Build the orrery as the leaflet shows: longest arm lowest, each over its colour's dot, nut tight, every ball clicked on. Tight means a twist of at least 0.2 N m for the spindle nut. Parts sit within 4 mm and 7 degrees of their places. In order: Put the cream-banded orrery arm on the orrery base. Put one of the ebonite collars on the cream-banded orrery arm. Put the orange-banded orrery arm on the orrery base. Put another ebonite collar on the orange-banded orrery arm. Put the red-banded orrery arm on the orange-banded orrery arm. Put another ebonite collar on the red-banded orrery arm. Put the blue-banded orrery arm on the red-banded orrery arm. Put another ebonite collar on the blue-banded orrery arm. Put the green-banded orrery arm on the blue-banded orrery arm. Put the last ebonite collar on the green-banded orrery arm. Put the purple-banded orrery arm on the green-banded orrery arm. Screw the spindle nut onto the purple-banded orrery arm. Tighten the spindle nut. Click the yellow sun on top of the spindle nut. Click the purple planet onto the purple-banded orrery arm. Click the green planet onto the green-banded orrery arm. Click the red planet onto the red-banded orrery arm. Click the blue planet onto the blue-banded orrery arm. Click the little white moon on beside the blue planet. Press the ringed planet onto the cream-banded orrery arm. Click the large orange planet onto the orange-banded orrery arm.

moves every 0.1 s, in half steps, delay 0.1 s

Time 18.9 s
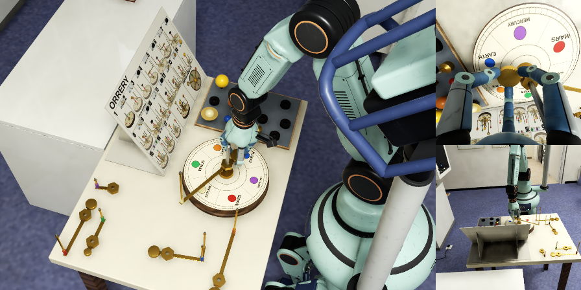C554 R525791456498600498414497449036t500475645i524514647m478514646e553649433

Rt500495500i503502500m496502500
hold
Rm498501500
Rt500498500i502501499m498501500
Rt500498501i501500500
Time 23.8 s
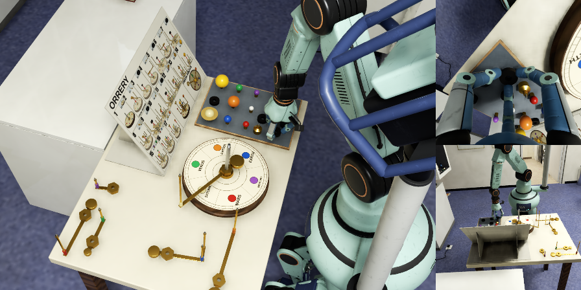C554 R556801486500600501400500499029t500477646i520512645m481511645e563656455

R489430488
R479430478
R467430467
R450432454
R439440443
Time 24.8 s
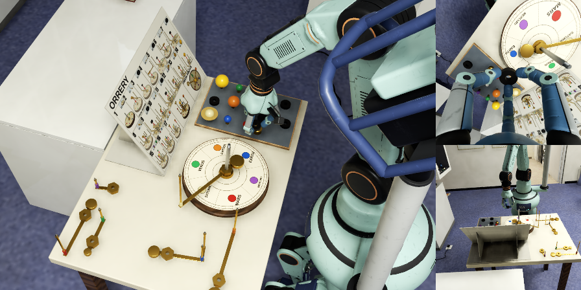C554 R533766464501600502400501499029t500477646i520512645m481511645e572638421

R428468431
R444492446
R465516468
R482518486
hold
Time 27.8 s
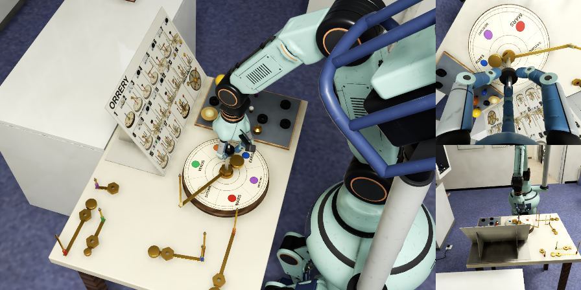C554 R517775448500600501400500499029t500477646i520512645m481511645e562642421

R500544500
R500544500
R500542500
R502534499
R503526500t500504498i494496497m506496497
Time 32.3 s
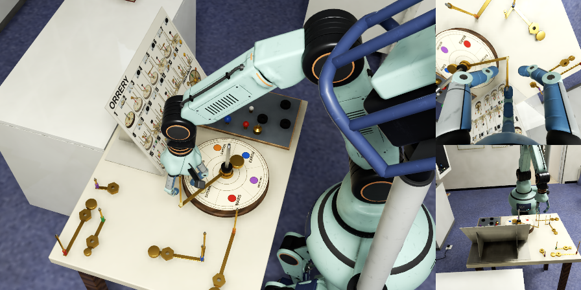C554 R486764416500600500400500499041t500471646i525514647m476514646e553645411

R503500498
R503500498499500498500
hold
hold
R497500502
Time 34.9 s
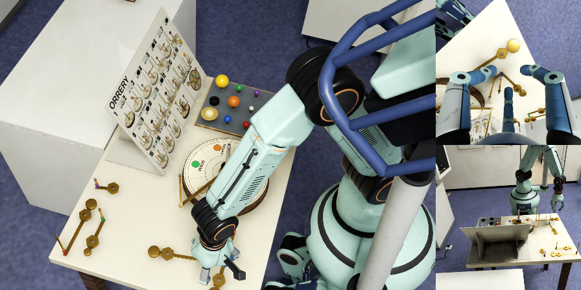C554 R506785366500600501402500480047t500468646i528516647m473516646e547649391

R509582479
R503572493
R500552497
R500528500
hold
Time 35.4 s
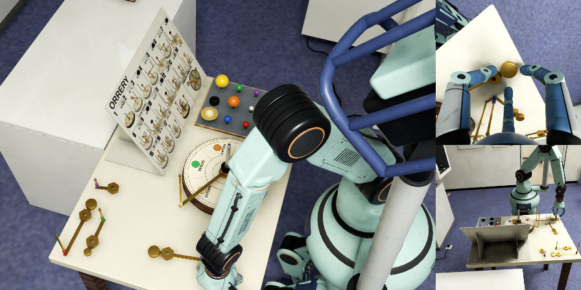C554 R509804360501600500403501477047t500468646i528516647m473516646e534660382

R501500502
hold
hold
R498506501501498502500
R497514500503496500500
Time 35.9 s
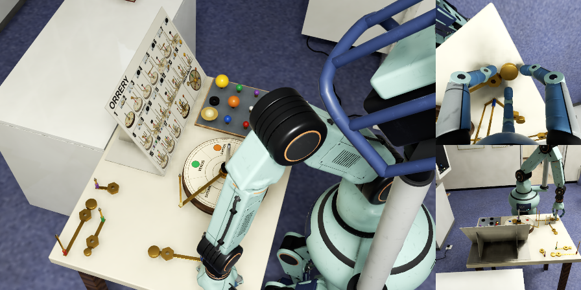C554 R509805360500600499403500477047t500468646i528516647m473516646e534661382

R499518498
R499518498
R500518500
R498516501
hold
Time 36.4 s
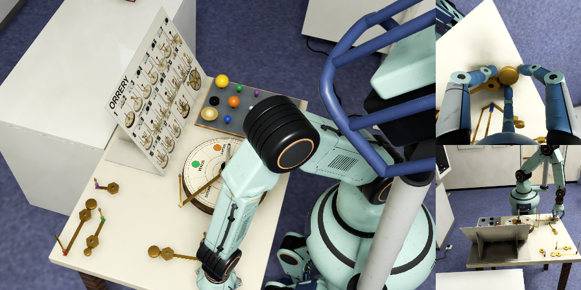C554 R509809360500600500403500476047t500468646i528516647m473516646e531664380

R500504500
Rt500512500i490495500m510495500
hold
Rt500505500i495498500m504498500
R500506500t500511495i485492493m515491493
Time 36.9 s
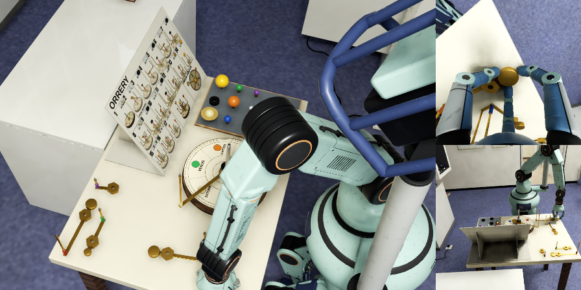C554 R509810360500600500403500476034t500476647i522513647m478513647e531665380

Rt500524487i471483481m529482481
Rt500532480i462478470m538477469
Rt500530481i463479471m537478470
hold
Rt500529482
hold
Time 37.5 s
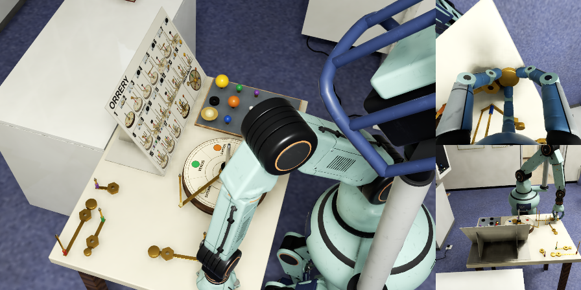C554 R509810360500600500403500476030t500478645i520511645m480512645e530665379

hold
R500486500
R500468500
R500448500
R500434500
R503428500
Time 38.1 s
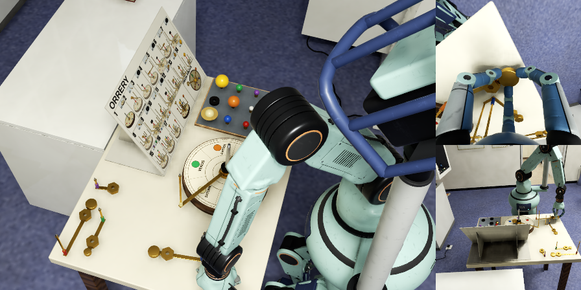C554 R508802360500600500403500476030t500478645i520512645m480512645e534661381

R503430500
R500430500
R499430498i464480473
R498430501
R501432504500498500500
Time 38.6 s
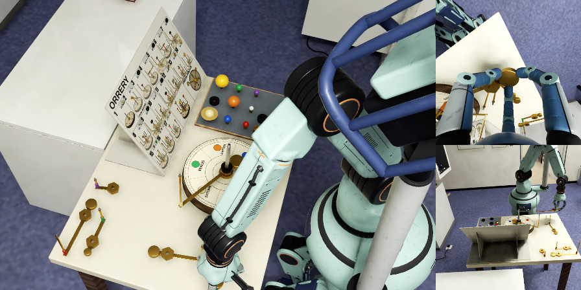C554 R509783360500600500403500476030t500478645i520512645m480512645e547649388

R502434513
R505436524502496499500
R505438545502490499500
R509442567503486500500
R513456587504484499500
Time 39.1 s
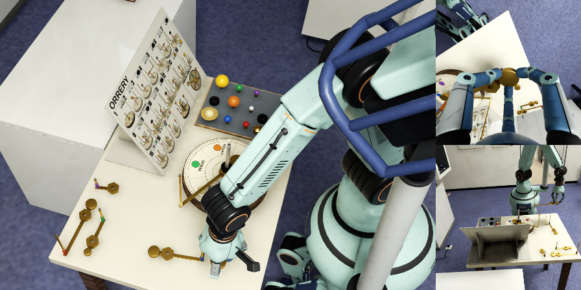C554 R510766367499600500405499470030t500478645i520512645m479512645e561641397

R515470597504482499500
R514478603504482499500
R513482604504480499500
R514482606507480500500
R516482604507480500500
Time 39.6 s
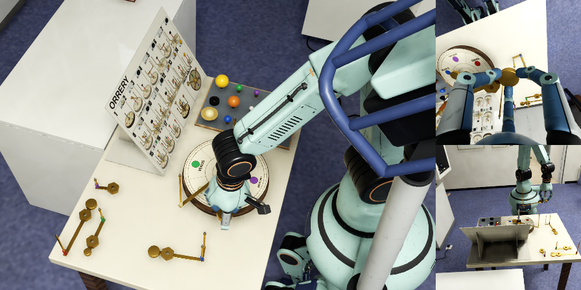C554 R513758394499600501411500454030t500478645i520512645m479512645e575636407

R516482604504480499500
R514484606504480499500
R514484606507480500500
R513488604507482500500
R512506600507482500500
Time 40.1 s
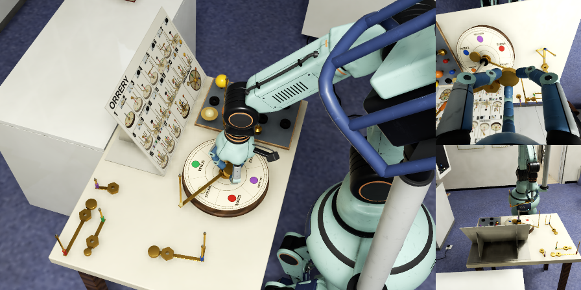C554 R517754422498600504421501439030t500478645i520512645m479512645e584634409

R510526589507484500500
R506540557504490499500
R503542525
R501528509504498499500
hold
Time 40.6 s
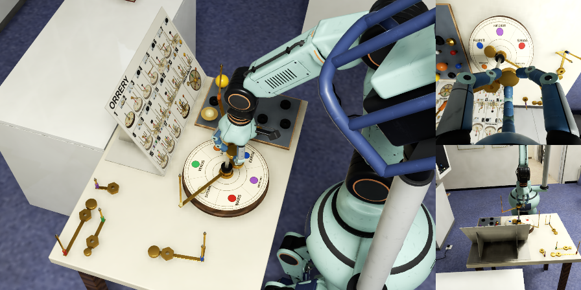C554 R519762438498600505427503431030t500478645i520512645m479512645e577636412

R500500500
hold
R500500500
R500502500500500500500
R500506500497498500500
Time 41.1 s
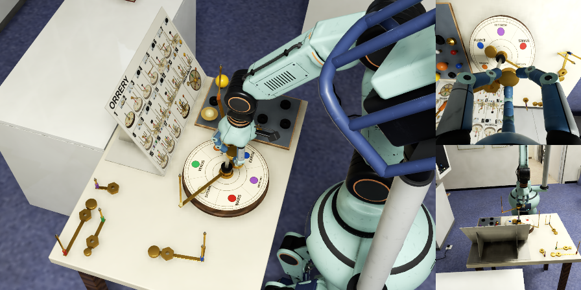C554 R519762438499600507428503431030t500478645i520512645m479512645e576636412

R498508501
R498508501499498498500
R500508500499498498500
R500508500
R500508500
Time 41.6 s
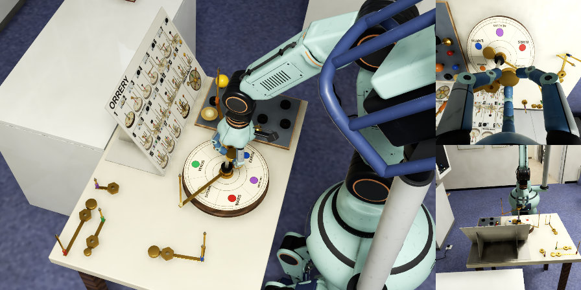C554 R519765438500600504429503430030t500478645i520512645m479512645e573637413

R500510500
R500510500
R500510500501500502500
R501510502
R501510502
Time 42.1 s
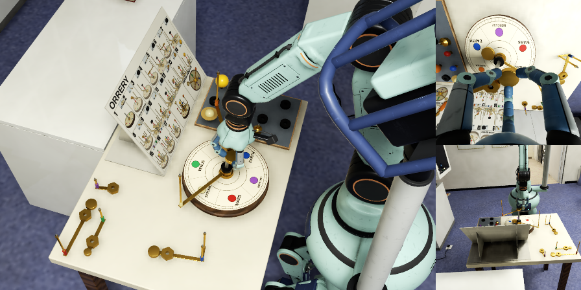C554 R519768438499600504429502430030t500478645i520512645m479512645e571638414

R500508500
R500508500
R498506501t499529483i465479473m537477469
hold
hold
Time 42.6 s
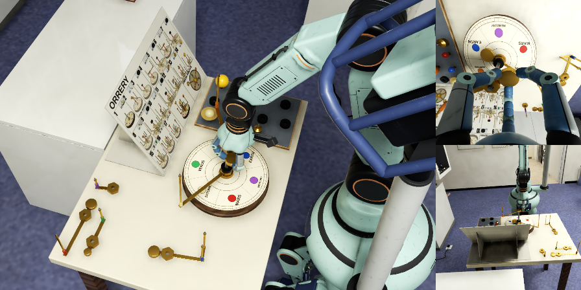C554 R519770438499600504429502430030t500478645i520512645m480512645e569638415

R500508500
R500520500
R501532502500498500500
R501540502
R501544502
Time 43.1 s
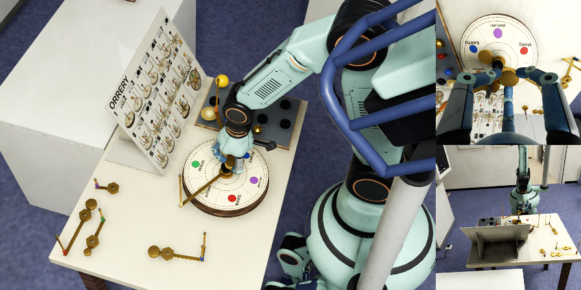C554 R519776438499600504429502429030t500478645i520512645m480512645e565640417

R501544502503498500500
R501544502
R501542502500498500500
R501534502500498500500
R501526502
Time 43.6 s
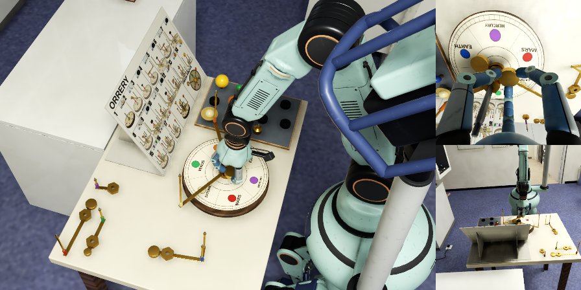C554 R519788438499600504431502428030t500478645i520511645m480512645e554645422

R500514500
hold
R501500502
hold
hold
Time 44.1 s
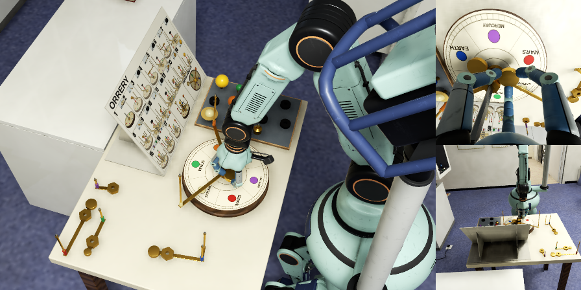C554 R519791438499600504431502428030t500478645i520511645m480512645e551647423

hold
R498498501
R497500500t499522488i472484482m530481479
R499500498500502500500t500508497i489494496m511493495
Rt500499500i501500500m500501500
Rt500498500i503502500m498502500
